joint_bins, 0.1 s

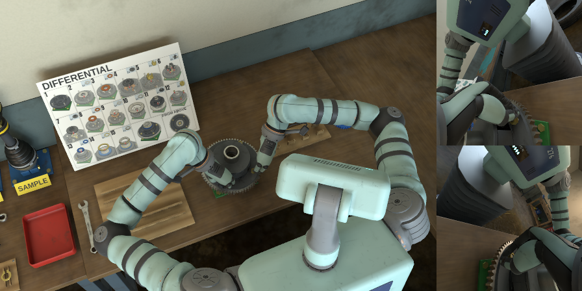R joints 77 50 -53 109 138 -91 -41, 421 -49 94, 12 12 -98, -71 71 0, 0, tips 13 33 103, 14 45 104, 5 37 61. L joints 66 48 -40 112 139 -104 -33, 410 73 94, 12 -12 -99, 71 70 0, 0, tips 17 -35 104, 13 -48 105, 6 -36 62. Torso joints 166. Base. Camera -85 269 1180, 49 -18 -85, -37 -93 -1

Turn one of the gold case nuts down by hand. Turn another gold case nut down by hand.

129 125 127 129 125 130 131 0 128 128 128 128 128 128 128 128 128 128 130 129 124 131 125 124 0 128 128 128 128 128 128 128 128 128 128 128 128 128
